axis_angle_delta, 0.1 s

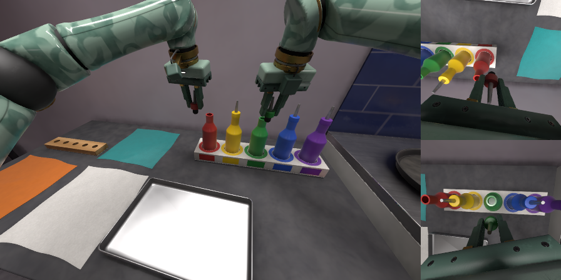R 624 -73 1077, 25 7 -97, 26 -96 0, 27. L 632 148 1080, 26 -5 -97, 19 98 0, 27. Base. Camera 226 17 1234, 81 16 -57, 20 -98 0

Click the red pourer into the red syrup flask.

right position: 1.5 0.1 0.0; rotation: -0.06 -0.77 -0.63 0.3; gripper: 0.0
left position: 1.9 -0.2 0.1; rotation: 0.14 -0.66 -0.74 0.7; gripper: 0.0
